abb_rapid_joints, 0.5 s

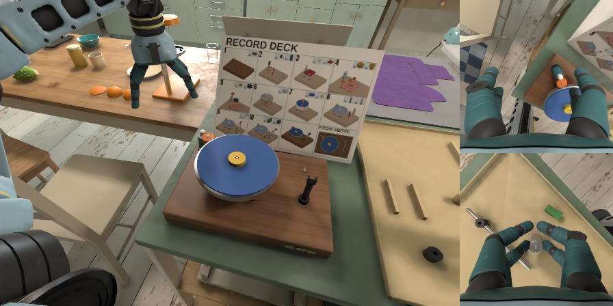R joints 112 48 -124 79 -86 97 58, 497 -404 71, -22 -36 -91, -85 53 0, 4, tips 19 -12 128, 19 8 128, -19 17 130, -19 -17 130. L joints 128 65 -111 90 -75 104 -21, 469 380 211, 0 0 -100, 71 -71 0, 112, tips 19 66 131, 19 -66 131, -19 -66 131, -19 66 131. Torso joints 648. Base. Camera 126 37 490, 62 31 -72, 45 -89 0
T_ROB_R: MoveAbsJ [111.7,48.2,-123.8,79.3,-85.9,97.3,57.7], vmax, fine, tool0;
T_ROB_R: g_MoveTo 3.9;
T_ROB_R: Set_thumb [18.7,-11.8,128.3];
T_ROB_R: Set_index [18.6,8.3,127.6];
T_ROB_R: Set_middle [-18.6,16.5,130.3];
T_ROB_R: Set_ring [-18.6,-16.9,130.2];
T_ROB_L: MoveAbsJ [127.9,65.0,-111.1,90.0,-74.7,103.7,-21.3], vmax, fine, tool0;
T_ROB_L: g_MoveTo 111.7;
T_ROB_L: Set_thumb [18.6,65.9,130.8];
T_ROB_L: Set_index [18.6,-66.2,131.0];
T_ROB_L: Set_middle [-18.6,-65.7,131.1];
T_ROB_L: Set_ring [-18.6,65.9,131.0];
Set_torso [648.2];
Set_base [0.0,0.0,0.0];

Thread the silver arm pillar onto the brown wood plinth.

T_ROB_R: g_MoveTo 13.0;
T_ROB_R: Set_thumb [18.8,-13.8,130.2];
T_ROB_R: Set_index [18.6,12.6,130.0];
T_ROB_R: Set_middle [-18.6,14.2,130.3];
T_ROB_R: Set_ring [-18.6,-14.4,130.4];
T_ROB_L: Set_index [18.6,-66.5,131.0];
T_ROB_L: Set_middle [-18.6,-65.3,131.1];
Set_base [0.0,-0.1,0.0];
